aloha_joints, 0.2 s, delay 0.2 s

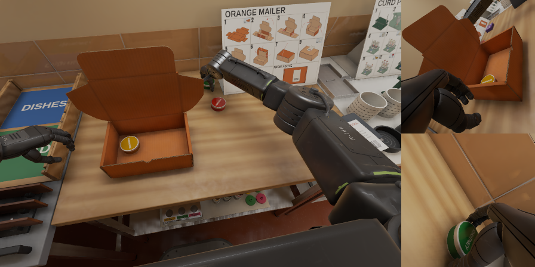R joints 70 19 -75 49 45 -44 23, 741 -152 18, 16 -14 -98, 96 26 12, 63, tips 12 0 105, 20 76 105, 5 77 105, -8 33 55, -18 33 50. L joints 37 100 -49 130 111 -29 -30, 402 285 129, 15 -14 -98, -66 73 -21, 24, tips 13 -22 104, 17 -58 105, 4 -58 105, -11 -58 102, -23 -60 92. Torso joints 718. Base. Head -10 54. Camera 126 -11 519, 58 -10 -81, -17 -98 0
[0.646, 1.748, -0.860, 2.263, 1.934, -0.514, -0.523, 0.29, 0.013, -0.022, 0.104, 0.017, -0.058, 0.105, 0.004, -0.058, 0.105, -0.011, -0.058, 0.102, -0.023, -0.060, 0.092, 1.226, 0.325, -1.313, 0.850, 0.792, -0.774, 0.396, 0.79, 0.012, 0.000, 0.105, 0.020, 0.076, 0.105, 0.005, 0.077, 0.105, -0.008, 0.033, 0.055, -0.018, 0.033, 0.050, 0.718, 0.000, 0.000, 0.000, -0.174, 0.943]

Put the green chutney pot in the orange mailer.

[0.646, 1.748, -0.860, 2.263, 1.933, -0.514, -0.523, 0.29, 0.013, -0.021, 0.104, 0.017, -0.058, 0.105, 0.004, -0.058, 0.105, -0.011, -0.058, 0.102, -0.023, -0.060, 0.092, 1.226, 0.325, -1.313, 0.850, 0.792, -0.774, 0.396, 0.60, 0.012, 0.008, 0.105, 0.019, 0.067, 0.105, 0.005, 0.068, 0.105, -0.008, 0.034, 0.055, -0.017, 0.033, 0.049, 0.718, 0.000, 0.000, 0.000, -0.174, 0.942]
